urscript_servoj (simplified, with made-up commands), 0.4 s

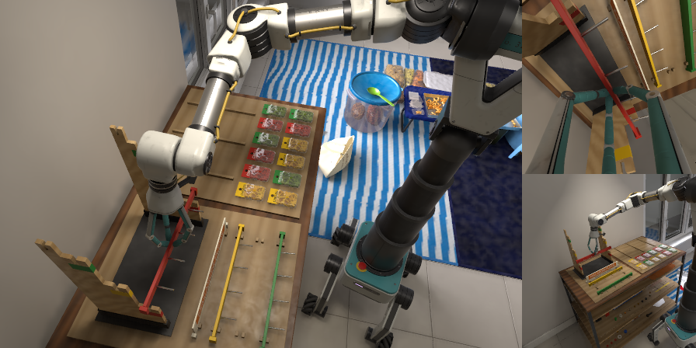R joints 53 70 -66 86 77 -68 -32, 570 -565 192, 17 1 -98, 68 72 13, 3, tips 0 -4 199, 12 8 199, -5 3 199. Torso joints 535. Base. Camera 863 -194 1020, -57 -25 -79, -45 89 4
servoj([0.9203, 1.2300, -1.1501, 1.4974, 1.3406, -1.1828, -0.5541])
rq_move(251)
set_thumb([0.000, -0.004, 0.199])
set_index([0.012, 0.008, 0.199])
set_middle([-0.005, 0.003, 0.199])
set_torso([0.535])
set_base([0.000, 0.000, 0.0000])

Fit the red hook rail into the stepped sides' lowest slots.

servoj([0.9139, 1.2208, -1.1515, 1.4707, 1.3352, -1.1705, -0.5695])
rq_move(255)
set_thumb([0.000, 0.007, 0.195])
set_index([-0.001, -0.001, 0.194])
set_middle([0.007, -0.004, 0.193])
